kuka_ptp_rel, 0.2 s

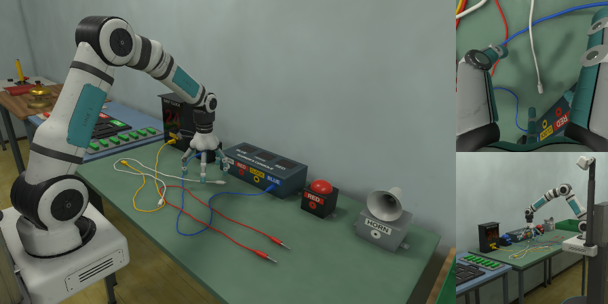R joints -12 26 101 0 54 38, 585 107 68, -1 -1 -100, 89 -45 0, 133, tips 0 -72 147, 113 -36 129, 44 61 147, -44 61 147, -112 -36 129. Torso joints 562. Base. Camera -67 -647 582, 65 64 -41, 70 -71 2

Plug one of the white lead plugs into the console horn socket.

PTP_REL {A1 0.16, A2 0.08, A3 -0.01, A4 0.11, A5 -0.24, A6 1.15}
GRIP(117.9)
SET_thumb({thumb_x 0.0, thumb_y 4.1, thumb_z 0.1})
SET_middle({middle_x -3.8, middle_y -5.7, middle_z -0.1})
SET_ring({ring_x 4.4, ring_y -5.4, ring_z -0.2})
